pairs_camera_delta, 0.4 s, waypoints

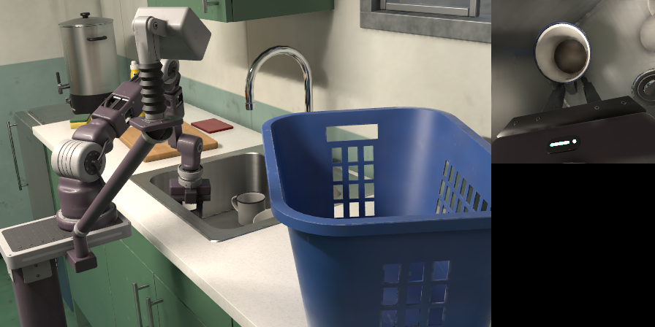R -161 180 1805, -7 90 44, 99 0 16, 40. Camera 793, -6 -94 -33

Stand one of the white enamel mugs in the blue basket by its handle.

position x=+0 y=+0 z=+1 rotation rx=+0.1 ry=+0.0 rz=-0.1 grip=-40
